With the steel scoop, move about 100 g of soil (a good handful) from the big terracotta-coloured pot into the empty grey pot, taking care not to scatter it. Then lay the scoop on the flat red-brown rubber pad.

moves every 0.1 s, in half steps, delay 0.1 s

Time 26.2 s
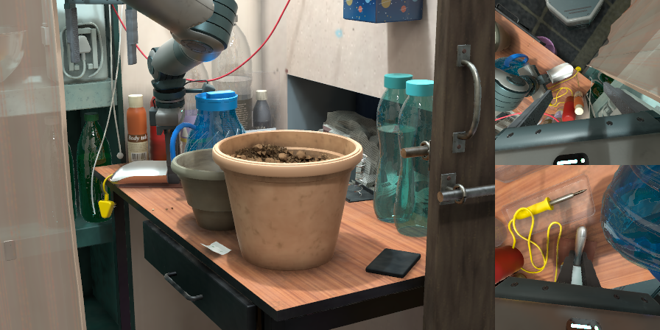C515 R461629691501599510496510401017e484532607 L423564702500600500405500530128e342503675

hold
R497498496
hold
R499498497
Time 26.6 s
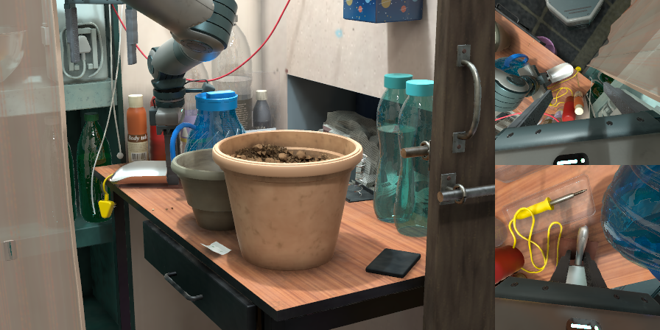C515 R461629691501599510496510401032e483532607 L423564702500600500405500530128e342503675

R502498496
R504486493
R503468486
R497440479
R489414468
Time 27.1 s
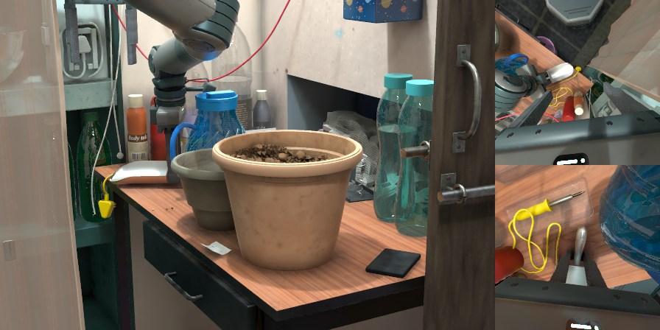C515 R461627690501599510496510401032e485531606 L423564702500600500405500530128e342503675

R485394459
R479382453
R475378452
R476378454
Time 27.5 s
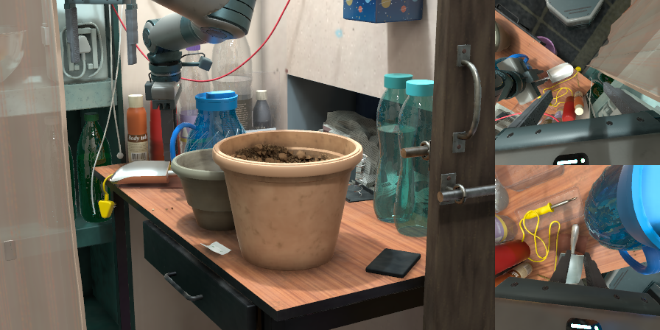C515 R460611684501599511496511401032e493524601 L423564702500600500405500530128e342503675

R478394460e530450489
R484418469
R488448480
R492472489
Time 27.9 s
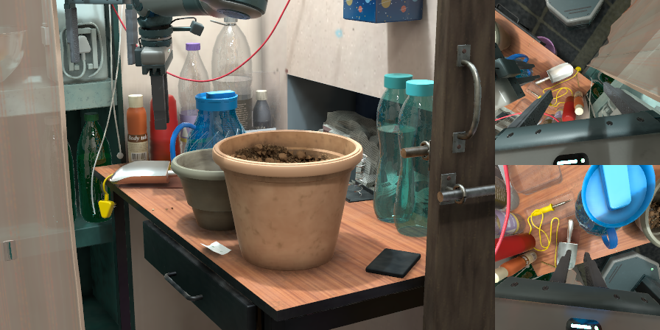C515 R456593677501599511496511401032e500516597 L423564702500600500405500530128e342503675

R496488495
hold
hold
hold
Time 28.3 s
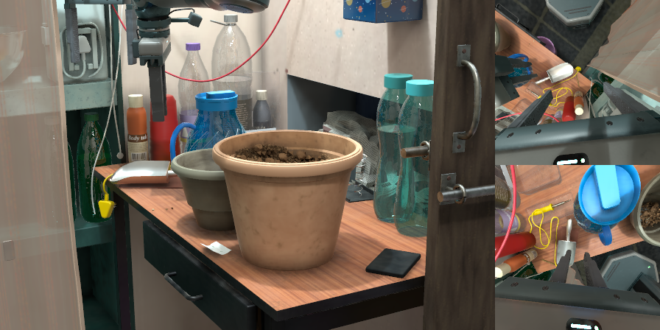C515 R456590676501599510496510401032e500515597 L423564702500600500405500530128e342503675

hold
hold
hold
hold
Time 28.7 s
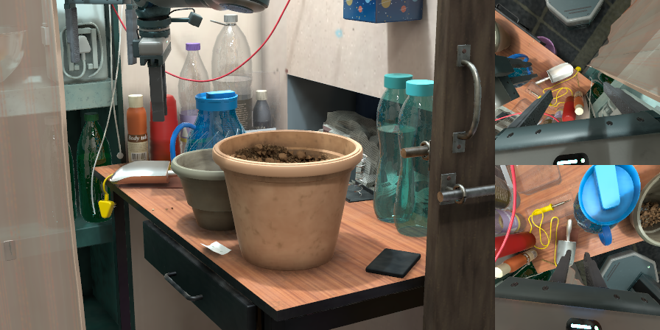C515 R456590676501599510496510401032e500515597 L423564702500600500405500530128e342503675

hold
hold
hold
hold
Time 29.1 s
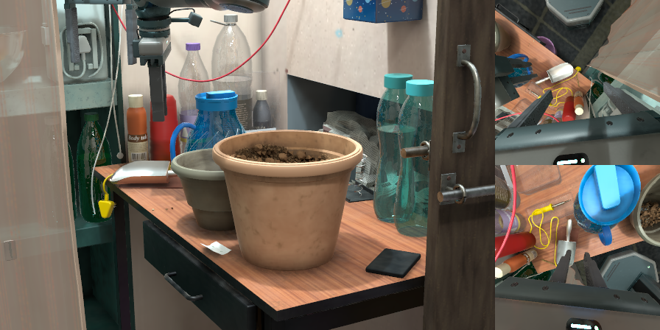C515 R456590676501599510496510401032e500515597 L423564702500600500405500530128e342503675

done
